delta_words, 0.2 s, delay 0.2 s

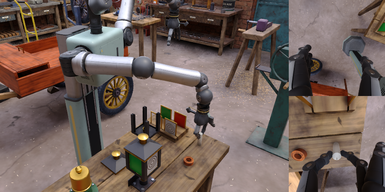R 286 796 990, 3 100 3, 66 -5 75, 17, tips 0 -19 145, 23 99 133, 0 16 146, -23 99 133. L 184 474 1581, 0 100 0, -43 0 -90, 126, tips 0 76 145, 23 -74 147, 0 -74 147, -23 -74 147. Base. Camera 870, 0 50 87, 100 1 0

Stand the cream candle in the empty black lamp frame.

R left 11 up 80 close 16t500513495i500488508m500481492r500488508 L right 0 B500500500
